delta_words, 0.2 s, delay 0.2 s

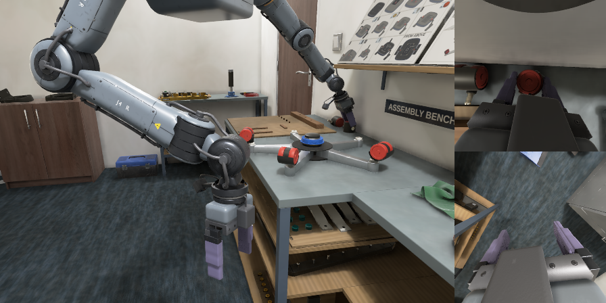R -3 375 484, -1 99 -12, -56 -10 -82, 94. L 596 313 1408, 42 91 0, 1 0 -100, 53. Base. Camera 363, -1 30 95, 100 3 0

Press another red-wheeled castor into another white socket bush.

R right 0 L left 2 up 10 away 2 tipaway 0 close 10 B500500500
